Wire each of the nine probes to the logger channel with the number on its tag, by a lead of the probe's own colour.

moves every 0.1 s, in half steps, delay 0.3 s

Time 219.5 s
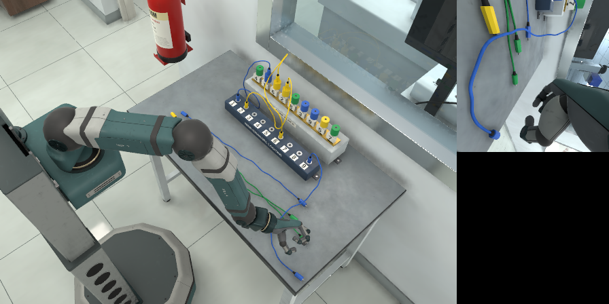C556 R555818365543560433584499554013t517527606i517566608m507543574e477702390

hold
hold
hold
R501520497
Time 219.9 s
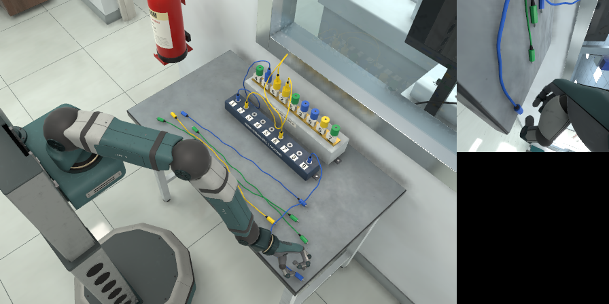C556 R554826351535564432589500545013t517527606i517566608m507543574e476710383

R500538496
R501542497
R500530500
R499516503
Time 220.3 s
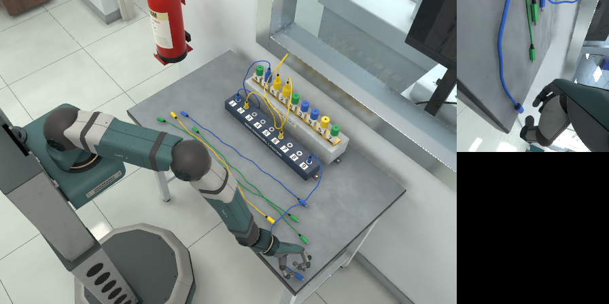C556 R554828350535564431589500545013t517527606i517566608m507543574e476711383

R501506502
R500502500
Rt501505500i500495500
hold
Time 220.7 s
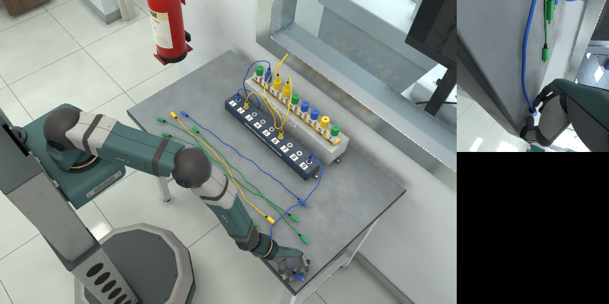C556 R554834350534564431589500545013t517527606i517566608m507543574e476718383

hold
Ri501495500
Ri501495500
Rt501502500
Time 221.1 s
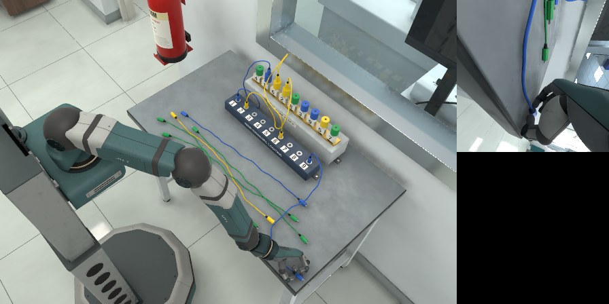C556 R554834350534564431589500545007t517531606i518563608m507543574e476718383

Rt500499500i500499500
Ri500500499m500500498
R500504500503502501500t500501499i500498499
R500502500511506504500m500500497
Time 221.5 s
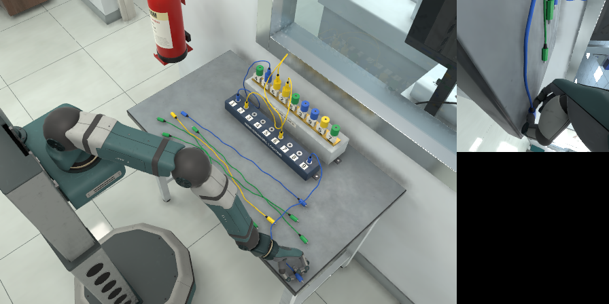C556 R554834350535564431589500545004t517532606i518560608m507543574e476718383

R500500500517510507500
R499500498521512507500
R499500498524514508500
R499500498524516508500
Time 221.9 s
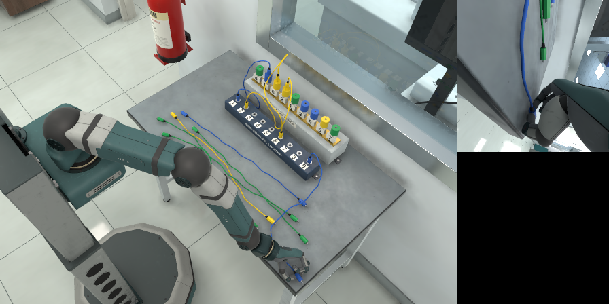C556 R554834350532568434591499542004t517533606i518559608m507544572e476717383

R499500498524516508500
R502500499522516509500
R502500499520514508500
R500502500512510505500i500499500
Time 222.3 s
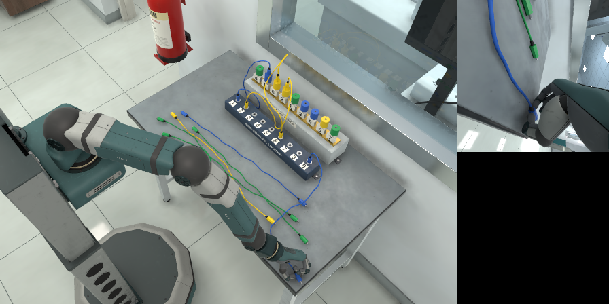C556 R554835350521580443595498532004t517533606i518559608m507543571e476714382

Rt500499500i500501500
R500504500t500497500i500503500
hold
hold
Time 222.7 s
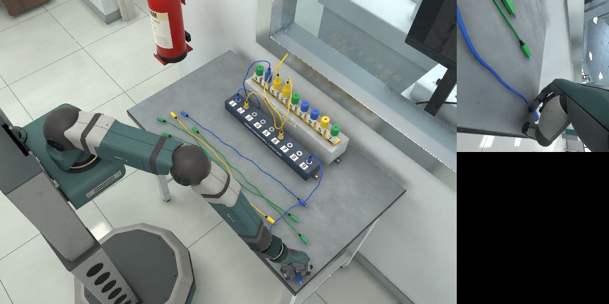C556 R554835350512586451597500524004t517533606i518559608m507543571e476713382

hold
hold
Rt500504501i499499502m499500503
R499502498i500499501
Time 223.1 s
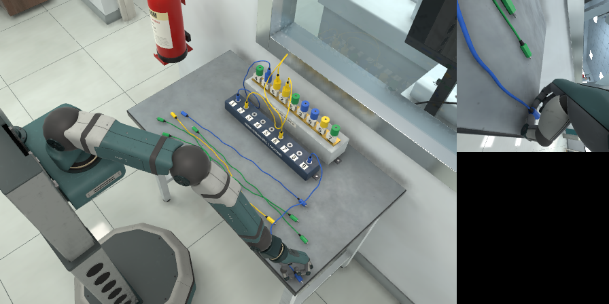C556 R554835350512587452597500524007t517530606i518560607m507543571e476713382

Ri499501501
Rt501505497i501494497m500501500
Rt502512493i503488493m500500497
Rt502513492i503485491
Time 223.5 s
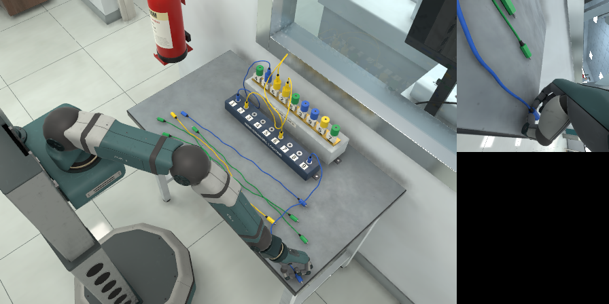C556 R554835351512587452597500524005t517532607i518560607m506543573e476713382

Rt501511495i502488494m500500497
Rm500500497
Rt501508497i500489495m501500497
Rt500507497i500490496m501500497
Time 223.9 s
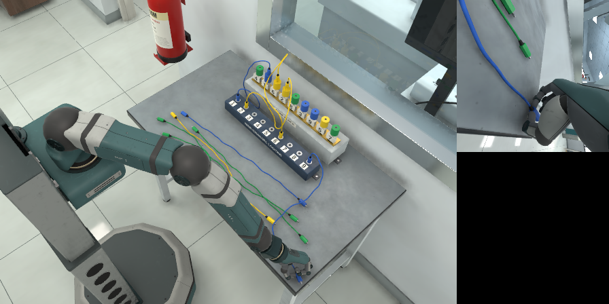C556 R554835350512587452597500524001t518535604i521559607m506543571e476713382

Rt500506497i500492496m500500497
R499502498t500504498i501494497m500500497
R499494498t500503499i501496498m500500497
R500468500500500500500t500501500i501497499
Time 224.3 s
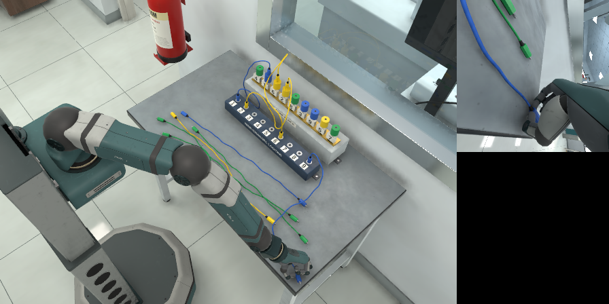C556 R554835351512587452597500524002t518535605i518558607m507544567e476713382

R502438508501502497500t500503499i501495497m500501498
R505418524506504495500t500502499
R508416543514508491500i500496498m500501499
R514424565520512486500t500503498i501495497
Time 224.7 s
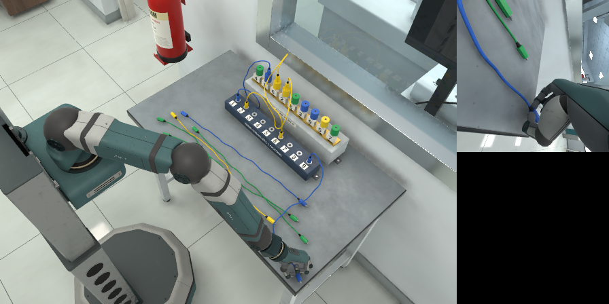C556 R554831351512587452597500524002t518534606i519559608m507544564e476711382

R514434580525514483500t500505498i501494497
R515438586527514482500i501493496
R516440588529514482500
R517442590531512482500t500503499i501495497
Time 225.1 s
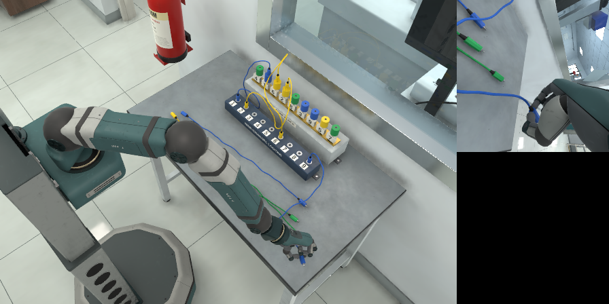C556 R556814362517590461598489517003t518534606i518559607m507545563e475695386

R517442590532512484500t500502500i501496498
R517442590532512484500t500502499
R516442588532510484500
R516442588533510486500
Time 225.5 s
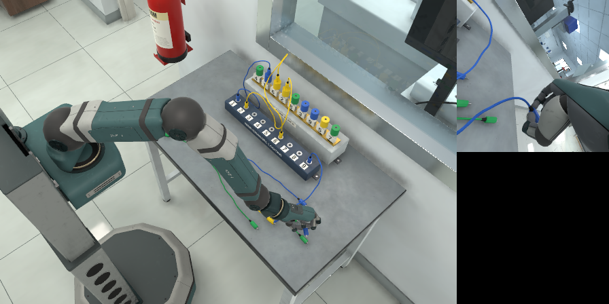C556 R559802381526594479597474503003t518534606i518559607m507545563e474684394

R517444590534508488500
R517444590536508487500
R517446590536508487500
R514450589537506489500t500503499i501495497
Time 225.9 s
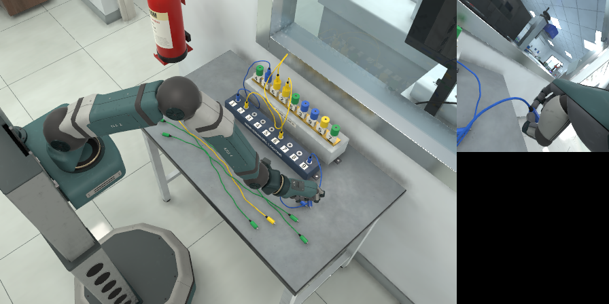C556 R563790399535594499593465488003t518534606i519559607m507545563e472676403

R515454591535506490500t500502499
R517458590536504491500t500503499
R518462591537504493500t500505498i501494496
R517466594539504492500t500506498i501492496
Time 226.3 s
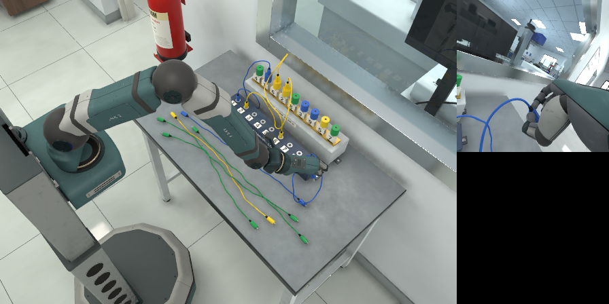C556 R567778419543588521589462474003t518534606i519559607m507545563e470671410

R517470594539502492500t500507497i501491495
R517476594538502495500t500508496
R518480596538500495500i502491494
R516486597538500497500t500509496i502490494
